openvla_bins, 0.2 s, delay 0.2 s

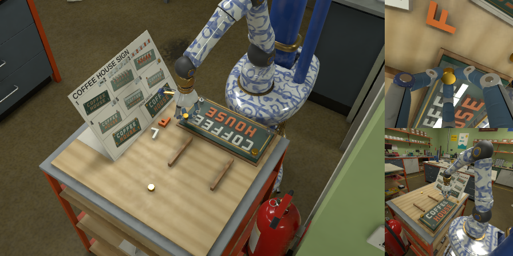R -26 -50 1494, -1 61 79, 63 -61 48, 19, tips 0 -18 146, 15 9 146, -15 8 146. Base. Camera 1209, 1 -62 -79

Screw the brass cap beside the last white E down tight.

127 128 128 128 124 123 12 128 119 132 137 134 133 118 134 134 128 128 128
